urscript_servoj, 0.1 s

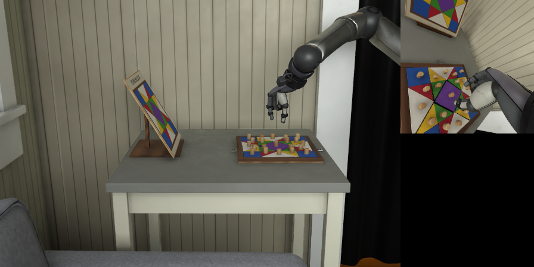R joints 133 37 53 114 -98 -83 113, 494 -134 108, 0 0 -100, 72 -69 0, 22, tips 12 15 104, 13 63 106, 5 37 61, -8 34 54. Torso joints 605. Base. Camera 363 1117 406, 27 -93 -27, -96 -27 -2
servoj([2.3127, 0.6441, 0.9298, 1.9826, -1.7026, -1.4564, 1.9718])
rq_move(186)
set_thumb([0.012, 0.015, 0.104])
set_index([0.013, 0.063, 0.106])
set_middle([0.005, 0.037, 0.061])
set_ring([-0.008, 0.034, 0.054])
set_torso([0.605])
set_base([0.000, 0.000, 0.0000])

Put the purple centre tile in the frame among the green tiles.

servoj([2.3654, 0.5420, 1.0267, 1.9259, -1.5670, -1.5384, 1.9682])
rq_move(185)
set_index([0.012, 0.063, 0.106])
set_ring([-0.009, 0.034, 0.055])
